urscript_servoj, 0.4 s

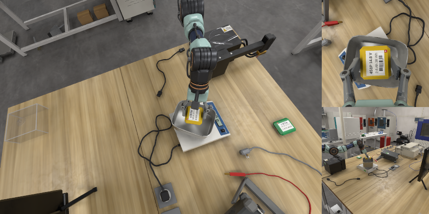R joints 17 60 47 -6 -79 13, 693 -235 184, 41 -23 -88, -50 -87 0, 69. Torso joints 194. Base. Camera 870 -353 766, -41 0 -91, 31 94 -14
servoj([0.2925, 1.0400, 0.8228, -0.1082, -1.3869, 0.2217])
rq_move(71)
set_torso([0.194])
set_base([0.000, 0.000, 0.0000])

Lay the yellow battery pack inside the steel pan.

servoj([0.2929, 1.0125, 0.7253, -0.1111, -1.2629, 0.2350])
rq_move(101)
